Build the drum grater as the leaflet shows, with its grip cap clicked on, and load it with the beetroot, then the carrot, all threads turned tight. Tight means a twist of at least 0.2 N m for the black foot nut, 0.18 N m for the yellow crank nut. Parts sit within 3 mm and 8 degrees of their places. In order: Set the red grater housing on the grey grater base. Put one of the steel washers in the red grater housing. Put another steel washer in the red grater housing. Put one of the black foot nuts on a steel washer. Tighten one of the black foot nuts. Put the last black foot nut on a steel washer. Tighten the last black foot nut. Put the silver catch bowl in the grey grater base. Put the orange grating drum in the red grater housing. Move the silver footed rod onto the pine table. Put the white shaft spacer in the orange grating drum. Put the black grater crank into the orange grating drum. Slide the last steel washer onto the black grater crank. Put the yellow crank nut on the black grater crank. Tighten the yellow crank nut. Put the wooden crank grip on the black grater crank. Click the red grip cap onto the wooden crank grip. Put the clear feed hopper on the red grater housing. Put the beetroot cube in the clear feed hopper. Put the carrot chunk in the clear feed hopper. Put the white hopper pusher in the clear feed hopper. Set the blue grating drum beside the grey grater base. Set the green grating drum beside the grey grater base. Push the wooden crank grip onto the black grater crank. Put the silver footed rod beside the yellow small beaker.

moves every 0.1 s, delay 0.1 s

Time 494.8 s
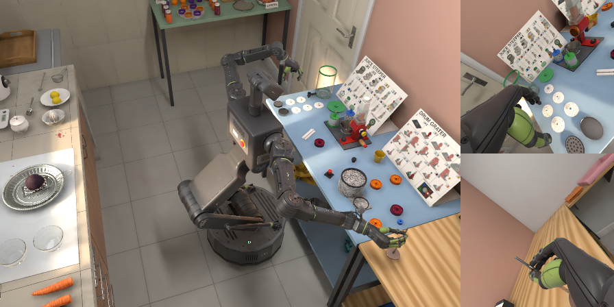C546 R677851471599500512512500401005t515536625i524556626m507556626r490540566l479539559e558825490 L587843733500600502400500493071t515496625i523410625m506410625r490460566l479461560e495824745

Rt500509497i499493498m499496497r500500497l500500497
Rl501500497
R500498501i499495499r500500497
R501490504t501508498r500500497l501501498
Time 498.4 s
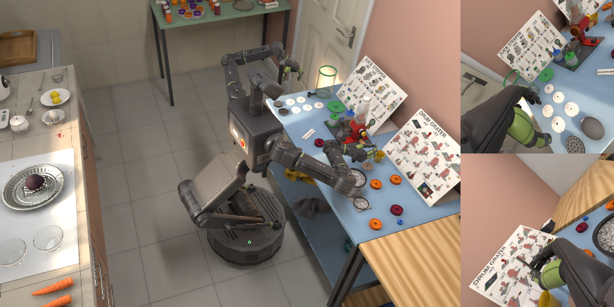C546 R680855602590500543543500410004t515536624i523555626m506555625r490542558l478541552e626842533 L588843734500600501400500493071t515496625i523410625m506410625r490460566l479461560e495824745

hold
R499501500
hold
R499501500500500500500t500505499i499495498
Rt500502500i500498500m500499500
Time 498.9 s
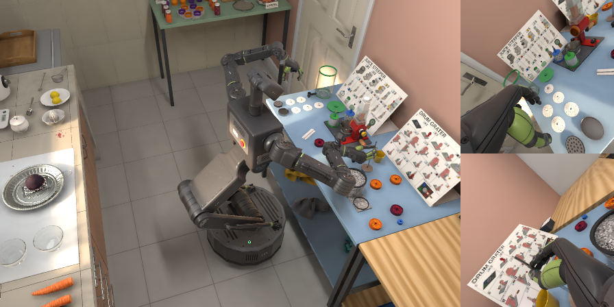C546 R680856602590500543543500410004t517536624i524555626m506556625r490542558l478541552e626843533 L588843734500600501400500493071t515496625i523410625m506410625r490460566l479461560e495824745

Rt500499500i500501500m500501500
R500500500t500497500i500503500m500503500
Rt500495499i500505499m500505499
Rt499484500i501520500m500516500r500498503l500499502
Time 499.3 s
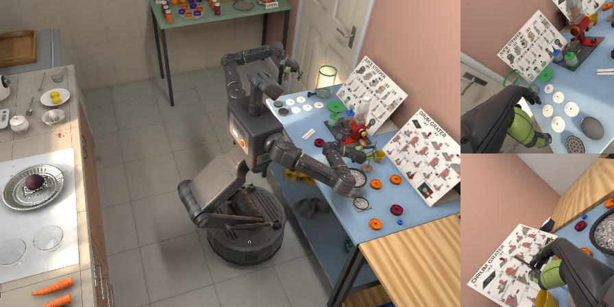C546 R680856602590500543543500410010t517534624i524558626m506559625r490542558l478541552e626843533 L588843734500600501400500493071t515496625i523410625m506410625r490460566l479461560e495824745

Rt498486500i501518499m500515500r500497504l501498505
Ri499513499r500499506
Ri499503499l500500503
Ri499499500r500501503l500500502
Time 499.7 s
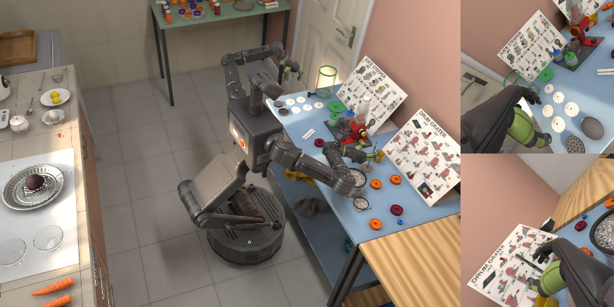C546 R680856602590500543543500410040t516520624i524576625m506574625r490540564l479540557e626843533 L588843734500600501400500493071t515496625i523410625m506410625r490460566l479461560e495824745

Rr500500502l500500502
Rr500500502
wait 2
R498498498
R491495495
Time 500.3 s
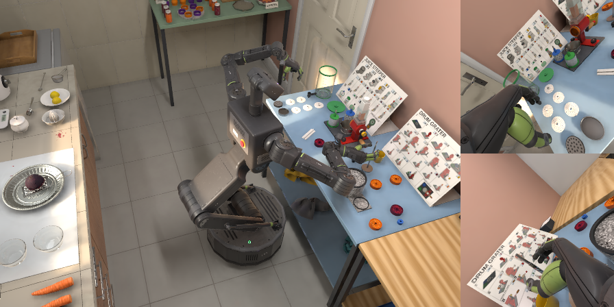C546 R680856602590500543543500410040t515519624i524574625m506574625r490540566l478540559e626843533 L588843734500600501400500493071t515496625i523410625m506410625r490460566l479461560e495824745

R484491492
R480485490
R478480489
R478476489
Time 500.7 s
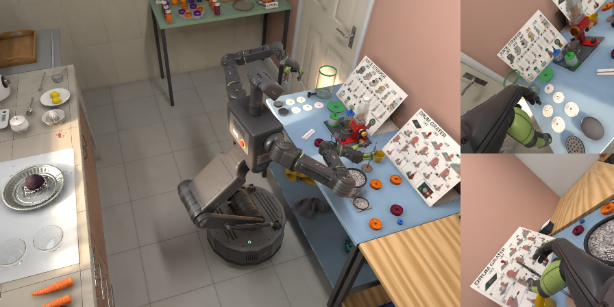C546 R672850598590500543543500410040t515519624i524574625m506574625r490540566l478540559e624841528 L588843734500600501400500493071t515496625i523410625m506410625r490460566l479461560e495824745

R480475491e497486492
R487483494e498491496
Re499498499
hold
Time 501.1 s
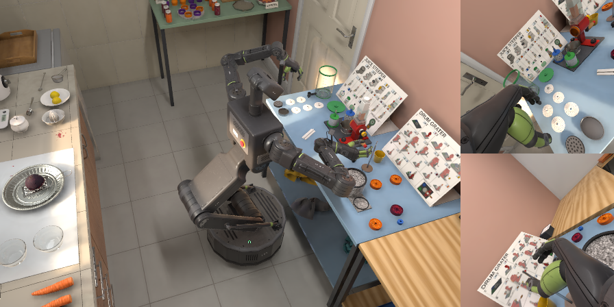C546 R666843596590500543543500410040t515519624i524574625m506574625r490540566l478540559e623837526 L587843734500600501400500493071t515496625i523410625m506410625r490460566l479461560e495823745

hold
hold
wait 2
R499499498
hold
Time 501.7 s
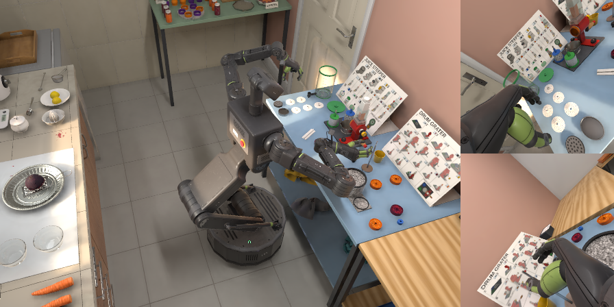C546 R666844596590500543543500410040t515519624i524574625m506574625r490540566l478540559e623837526 L588843734500600501400500493071t515496625i523410625m506410625r490460566l479461560e495823745

R500499499
hold
hold
hold
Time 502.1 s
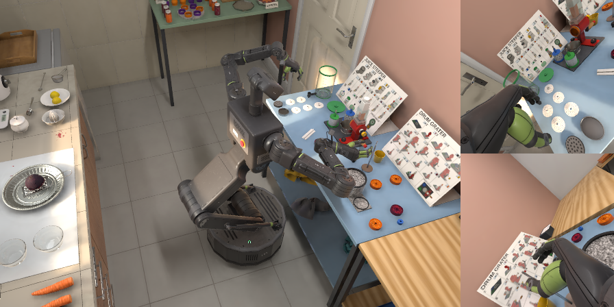C546 R667844595590500543543500410040t515519624i524574625m506574625r490540566l478540559e623837526 L588843734500600501400500493071t515496625i523410625m506410625r490460566l479461560e495823745

hold
hold
hold
hold
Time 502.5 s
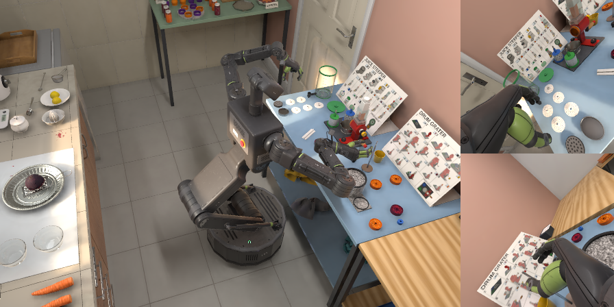C546 R667844595590500543543500410040t515519624i524574625m506574625r490540566l478540559e623837526 L588843734500600501400500493071t515496625i523410625m506410625r490460566l479461560e495823745

done
